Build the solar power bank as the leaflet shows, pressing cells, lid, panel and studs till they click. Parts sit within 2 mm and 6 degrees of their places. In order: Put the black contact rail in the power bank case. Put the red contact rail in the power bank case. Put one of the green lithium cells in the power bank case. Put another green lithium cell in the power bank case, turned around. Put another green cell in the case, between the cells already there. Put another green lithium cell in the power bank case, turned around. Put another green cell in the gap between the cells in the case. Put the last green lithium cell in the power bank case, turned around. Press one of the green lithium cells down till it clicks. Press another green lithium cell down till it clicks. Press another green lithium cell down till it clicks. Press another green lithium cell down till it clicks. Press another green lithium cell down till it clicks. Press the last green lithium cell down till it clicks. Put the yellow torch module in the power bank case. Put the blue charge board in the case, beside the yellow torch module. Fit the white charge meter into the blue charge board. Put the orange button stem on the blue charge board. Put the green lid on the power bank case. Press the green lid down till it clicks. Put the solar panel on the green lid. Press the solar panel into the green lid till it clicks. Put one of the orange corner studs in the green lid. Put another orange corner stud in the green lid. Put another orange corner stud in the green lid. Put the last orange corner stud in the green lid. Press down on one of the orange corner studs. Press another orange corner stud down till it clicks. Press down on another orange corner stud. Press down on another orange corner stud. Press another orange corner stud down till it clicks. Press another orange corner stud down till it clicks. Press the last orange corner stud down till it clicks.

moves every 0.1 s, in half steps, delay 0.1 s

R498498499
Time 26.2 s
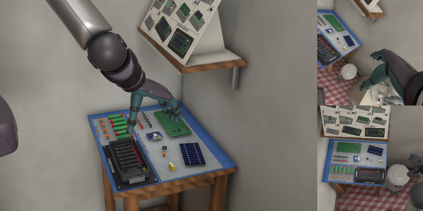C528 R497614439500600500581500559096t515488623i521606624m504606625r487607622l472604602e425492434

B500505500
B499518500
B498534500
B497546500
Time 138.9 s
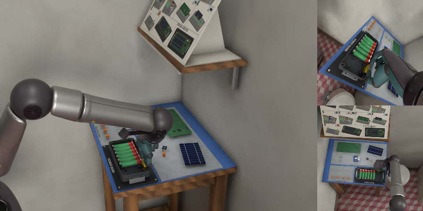C528 R491684495500600496469504595011t518528607i518564609m506545565r490543557l478541552e427600443

R500516500500510511500
R500520500
R500520500
R498516499
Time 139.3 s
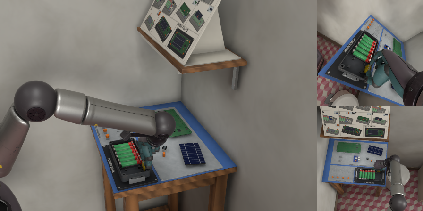C528 R492687495495600496473502596011t518528607i518564609m506545565r490543557l478541552e429601443

R498510499
hold
hold
hold
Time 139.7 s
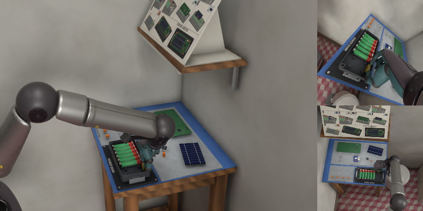C528 R492689495495600496473502596011t518528607i518564609m506545565r490543557l478541552e430602443

Rt500502499i501496498
Rt500501499i500499499
Rt500499500i500501500
Rt500497500i500503500
Ri500502500
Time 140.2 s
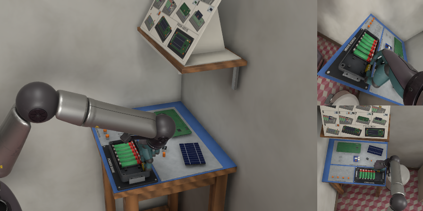C528 R492689495495600496473502596012t518528606i518565608m506545565r490543557l478541552e430602443

hold
hold
R498496499
R498488499
R498474499
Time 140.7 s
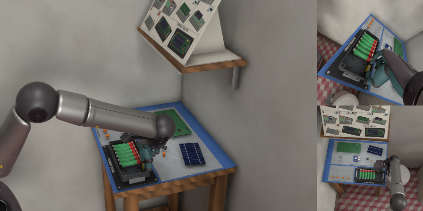C528 R492689495495600496473502596015t518525607i518567608m506545565r490543557l478541552e429602443

R498462499t500501500i500501500m500499504r500498503l500499502
R498460499m500500506r500497504l501497503
R498464499m500499507r500499506l501499505
Ri499500499m500500505
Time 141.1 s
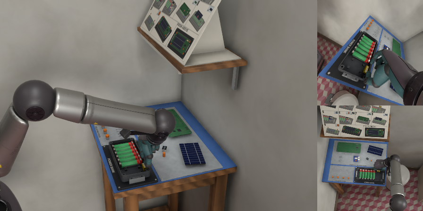C528 R492683495496600496473502596015t518526607i518568609m506544569r490540560l479539554e427600443

Rm500500503r500501503l500500502
Rm500500502r500500502l500500502
Rr500500502
R498498499l500500502
hold
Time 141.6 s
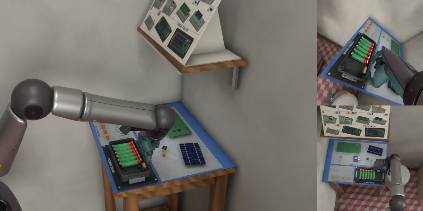C528 R491681495495600496473502596014t518526607i517568608m506543574r490541565l478539559e427600443

Rt500500501i500501502r500499501
Rt500494509i498508511
Rt500481517i498522517
Rt499469515i499530513
Rt500469506i500524504
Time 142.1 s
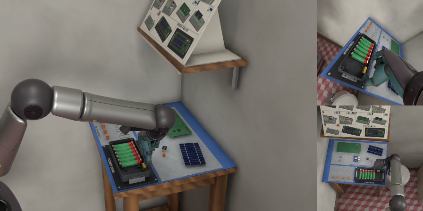C528 R491681495495600496473502596036t518513621i515585624m506543574r490540566l478539560e427600443

Rt498481499i501514498
Rt498492498
Ri500503499
hold
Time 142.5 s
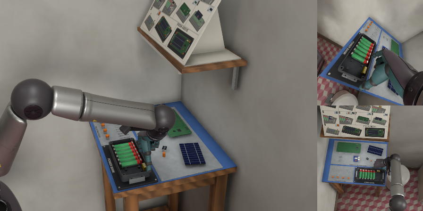C528 R491681495495600496473502596072t515488623i515606624m506543574r490540566l478539560e427600443

Rt500504501i500496501
R501498509501508498500t500517502i500482502
R504498521501520498500
R508498542501540498500t500513500i500487500
R513498564503558499500t500510500i500489500
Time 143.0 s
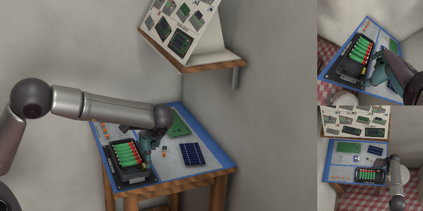C528 R492681497496600497479502598048t515503625i515589626m506543574r490540566l478539560e426599443

R515498580503570497500t500512500i500488500
R516498587503578497500t500503500i500498500
R517498589502580494500i500499500
R516498591502582494500t500502500i500497500
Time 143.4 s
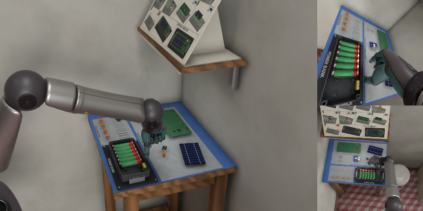C528 R495681512496600499524501597035t515512625i515580625m506543574r490540566l478539560e420595450

R516498591502582494500
R516498591502582494500t500504500
R518498592500582494500t500501500
R517498594500582494500t500505499i500494499m500500499r500500499l501500499
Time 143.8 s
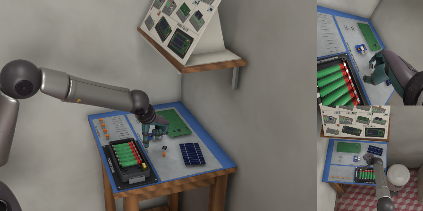C528 R498682525498600501561501580030t515515625i515576626m506543574r490540566l478539560e416594458

R518506592500580494500t500501500i500499500m500500501r500501500l501500500
R516514587500576494500t500502500i500501500
R512522570499560493500m500500501
R507528546499538493500
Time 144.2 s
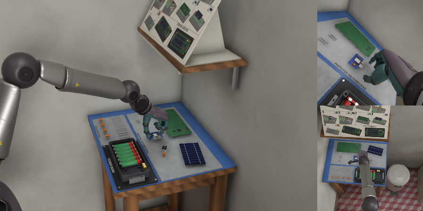C528 R501683540500600501589499546027t515517625i515575625m506543575r490541566l479539559e409596479

R503524523500520496500
hold
hold
hold
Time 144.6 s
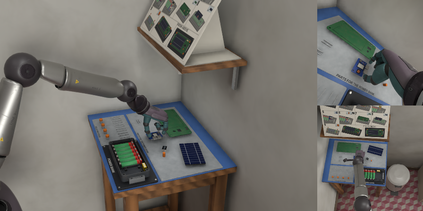C528 R502687544502600501594497534026t515518625i515575625m506543575r490541566l479539560e406600490

hold
hold
hold
R502500496
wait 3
R500506496
R500512496
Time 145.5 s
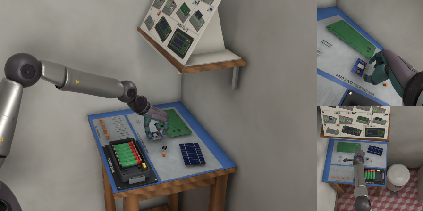C528 R502687544502600501594497534026t515518625i515575625m506543575r490541566l479539560e406600490

R500518496
R501516498
R501512498
hold
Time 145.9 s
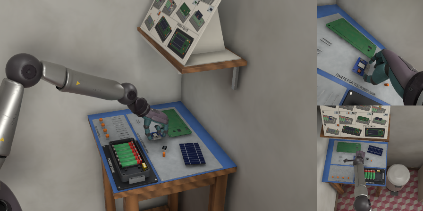C528 R502690544502600501594497534026t515518625i515575625m506543575r490541566l479539560e407601491

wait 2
R499498497
hold
Rt500505500i500495500
hold
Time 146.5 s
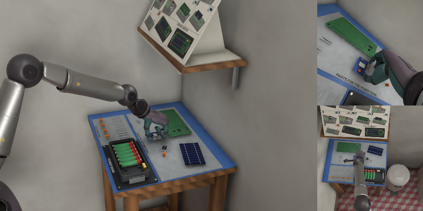C528 R502691544502600501594497534026t515518625i515575625m506543575r490541566l479539560e407601491

Rt500505500i500495500
Rt500505500i500495500
Rt499504500
Rt499500500i499500500
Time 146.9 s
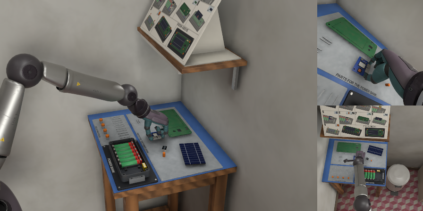C528 R502691544502600501594497534017t516524625i515569626m506543575r490541566l479539560e407601491

Rt500504499i500495499m500500499r500500499
Rt501509498i501491498m500500497r500500497l500500498
Rt502512497i502488497l500500497
Rt501512497m500500497r500500497
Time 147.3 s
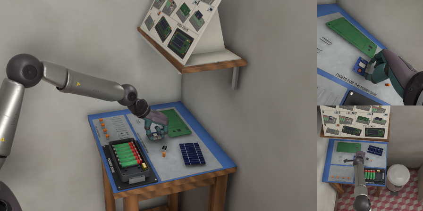C528 R502691544502600501594497534016t515525624i515568625m506543573r490541565l479539559e407601491

R499496497t501513497i502487497m500500497r500500497l501500497
R499492497m500500497r500500497
R498478495m500500497r500500497l501501498
R496454490i501488497m500500497r500500497l500500498
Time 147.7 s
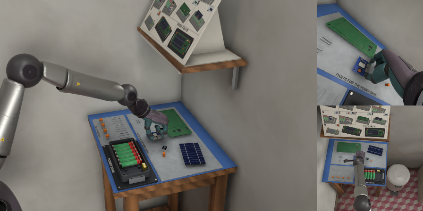C528 R502690544502600501594497534015t515525624i516568625m506543569r490540561l479539555e407601491

R490440466498502499500
R479440431496502498500m500500497r499501497l500500498
R469456396494502498500
R463474376493502497500
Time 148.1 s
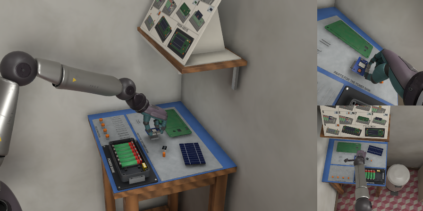C528 R501683539503600500594497534015t515525624i516568625m507543566r490541558l479539553e403597486

R458488366492502499500m500501498r500501499l500501499
R457496363490502498500
R456498361490502498500
R456500361490502498500m500501499r500502499l500501499
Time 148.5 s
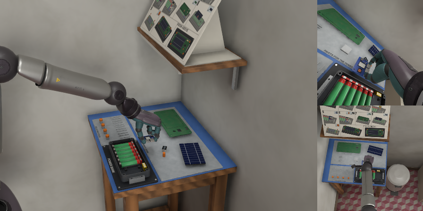C528 R494680516505600495595497533016t515525624i515568625m507544563r490542556l478541551e393588471

R457502363492502499500
R459508370493502497500
R465514390493502497500
R476520423
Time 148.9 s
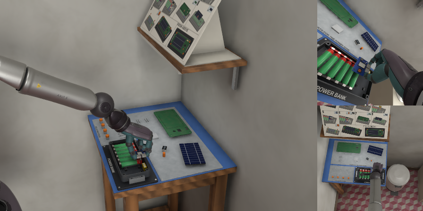C528 R487680494506599491595497532016t515525624i515568625m506545562r490543556l478541550e386585460

R486520455
R493514480
hold
hold
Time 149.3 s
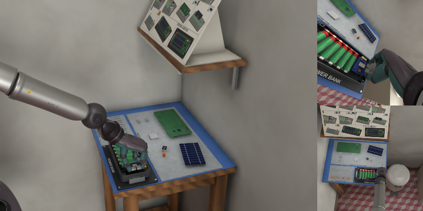C528 R484683486507599489595497531016t515525624i515568625m506545562r490543556l478541550e385585458

hold
R499502497498498499500
R500506496
R500508496
R499508497
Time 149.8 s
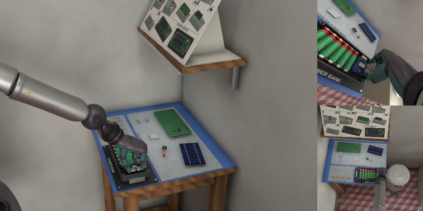C528 R484684485507599488595497532016t515525624i515568625m506545562r490543556l478541550e385585458

R499504497
R500502496
R500502496503500499500
R500504496504500500500
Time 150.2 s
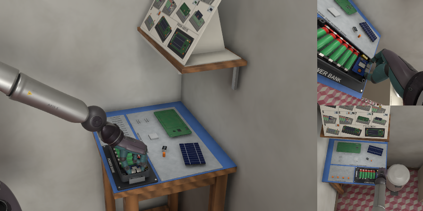C528 R484685485507599488595497532016t515525624i515568625m506545562r490543556l478541550e385585459

R500508496508500501500
R500510496511500505500
R500508496509500504500
hold
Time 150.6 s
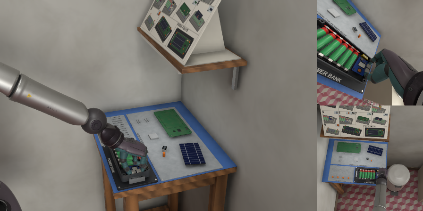C528 R485686485506599491595497532016t516525624i515568625m506545562r490543556l478541550e386585458

hold
hold
hold
Rt500509498i501491498
Rt500503499i500497499
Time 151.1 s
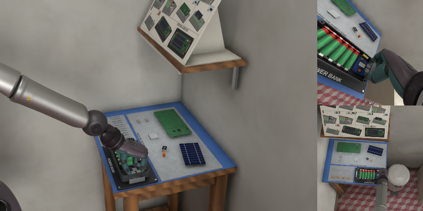C528 R485687485505600494595497532017t516525624i515568625m506545562r490543556l478541550e387585457

Rt500499500i500501500
Rt500497500i500503500
Rt500497500
Ri500502500
Ri500502500
R500494500
R500488500t499498500i500503500
